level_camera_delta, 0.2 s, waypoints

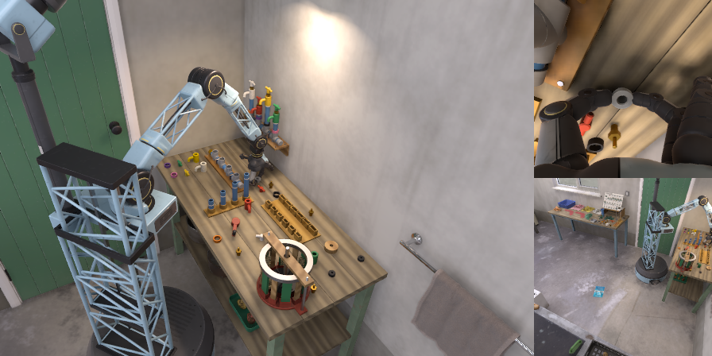R 10 1280 1707, 5 99 10, 44 -11 89, 27, tips 0 -27 157, 30 117 164, 0 23 159, -30 115 164. Base. Camera 1291, 3 59 80, 100 -5 0

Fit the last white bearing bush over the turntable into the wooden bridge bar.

R499485500500500500485t500508497i500492506m500488495r500492505 B500500500
